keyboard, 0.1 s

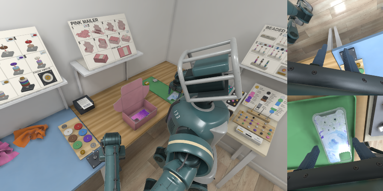R 318 829 1000, 0 100 0, 78 0 -62, 86. L -114 719 328, -8 100 4, -98 -7 -19, 40. Base. Camera 1663, 3 65 76, 100 -5 0

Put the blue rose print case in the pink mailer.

R> f2
